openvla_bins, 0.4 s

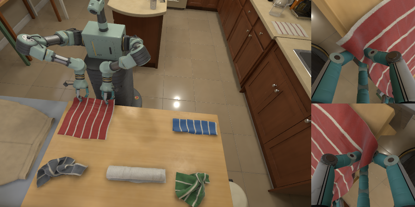R -518 -28 1166, -10 92 39, 3 -39 92, 0, tips 0 -11 143, 5 2 141, -5 5 142. L -338 -9 1168, -10 92 39, -3 38 -92, 0, tips 0 9 145, 4 -3 144, -6 -4 144. Base. Camera 1848, 7 -57 -82

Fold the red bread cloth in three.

129 124 105 151 131 128 19 128 128 128 128 128 128 128 128 128 129 124 103 152 131 128 39 128 128 128 128 128 128 128 128 128 128 128 128
